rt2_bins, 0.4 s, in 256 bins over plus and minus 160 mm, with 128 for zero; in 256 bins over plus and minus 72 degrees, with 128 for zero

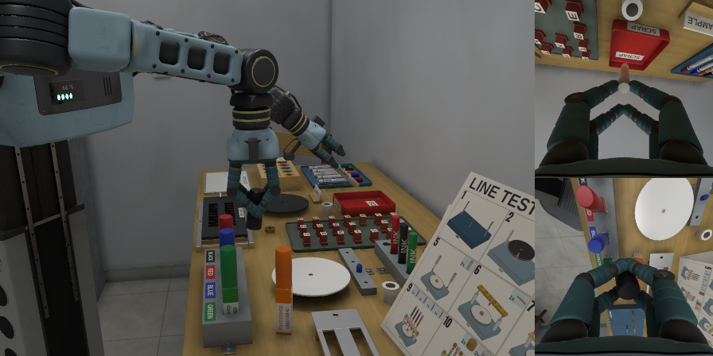R 481 13 214, 0 0 -100, 84 54 0, 0, tips 19 0 127, 19 6 132, -19 5 132, -19 -1 127. L 423 543 166, 51 53 -67, -73 68 -2, 10, tips 19 13 130, 19 -13 131, -19 -5 128, -19 5 128. Base. Camera 865 -627 487, -47 84 -29, 88 48 -2

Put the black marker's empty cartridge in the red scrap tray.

0 128 128 128 128 128 128 255 128 128 128 128 128 128 128 128 128 128 128 128 141 175 101 137 120 126 255 128 128 128 128 128 128 128 128 128 128 128 128 128 128 128
